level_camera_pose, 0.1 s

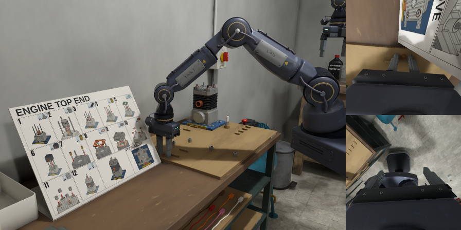R 725 88 1335, 0 100 0, 96 0 29, 110. L -31 424 991, 0 100 0, -80 0 60, 26. Base. Camera 1298, 0 27 96, 100 0 0
R681522584500600500596500529110 L492606498500600500420500560026 B500500500

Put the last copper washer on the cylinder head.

L492606498500600500420500560014
